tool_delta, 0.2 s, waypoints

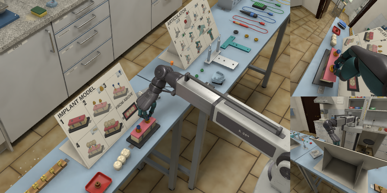R 3 1249 1091, 1 100 0, -77 1 -64, 9, tips 16 36 121, 24 60 122, 7 60 123, -8 29 70, -16 30 60. Base. Camera 2227, -1 71 70, 100 1 0

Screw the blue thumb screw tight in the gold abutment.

R500500500499500555491t502520491i498490498m499489495r500499496l501500500 B500500500
